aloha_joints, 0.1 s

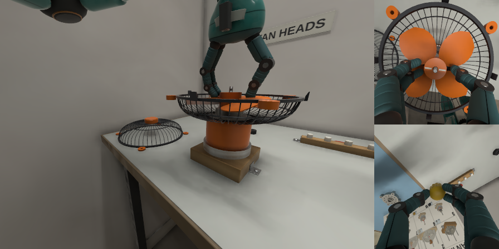R joints 84 101 -34 130 101 -94 23, 411 -319 209, 27 -5 -96, 82 53 20, 23, tips 0 -21 145, 12 19 146, -12 20 146. L joints 113 44 -63 107 -93 95 -27, 473 4 161, 21 -7 -98, -41 -91 -2, 56, tips 0 36 145, 12 -38 146, -12 -35 147. Torso joints 409. Base. Head 15 16. Camera 189 24 165, 93 25 -27, 26 -97 0
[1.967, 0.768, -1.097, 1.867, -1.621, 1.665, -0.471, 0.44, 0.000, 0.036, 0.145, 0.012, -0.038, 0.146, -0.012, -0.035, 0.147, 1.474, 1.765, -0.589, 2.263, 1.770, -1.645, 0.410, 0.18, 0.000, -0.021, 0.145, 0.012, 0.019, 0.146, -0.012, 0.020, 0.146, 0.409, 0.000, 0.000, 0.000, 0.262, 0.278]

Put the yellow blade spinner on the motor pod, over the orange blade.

[1.976, 0.769, -1.090, 1.860, -1.610, 1.673, -0.474, 0.45, 0.000, 0.037, 0.145, 0.012, -0.039, 0.146, -0.012, -0.035, 0.147, 1.486, 1.733, -0.587, 2.262, 1.768, -1.662, 0.363, 0.07, 0.000, -0.005, 0.140, 0.012, 0.009, 0.143, -0.012, 0.005, 0.141, 0.409, 0.000, 0.000, 0.000, 0.262, 0.278]
